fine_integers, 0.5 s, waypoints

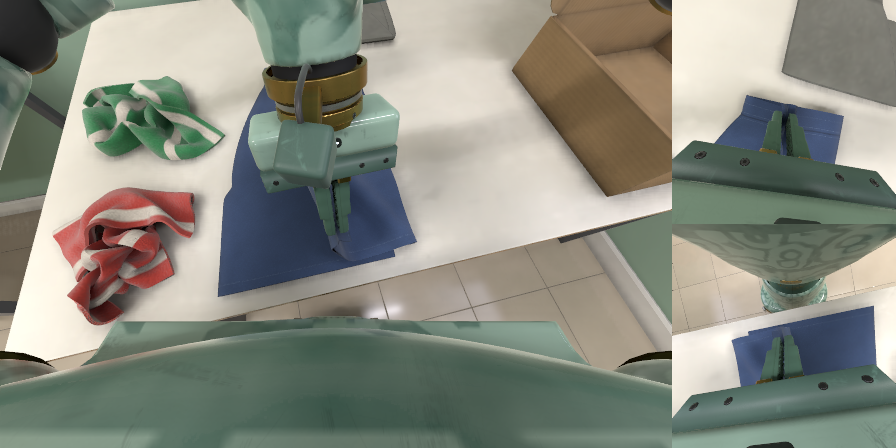R 317 0 123, -37 -9 -93, -24 97 0, 4. L 715 86 95, 46 11 -88, 23 -97 0, 9. Base. Head 0 69. Camera 221 0 362, 36 0 -93, 0 -100 0
31672,36,12278,3265,-27355,663,403,71533,8573,9537,-29672,-3507,-7499,866,0,0,0,-2,12002

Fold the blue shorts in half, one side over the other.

31659,67,12287,3262,-27353,666,629,72277,5024,9552,-29658,-3516,-7606,622,-724,3498,2,-2,11988
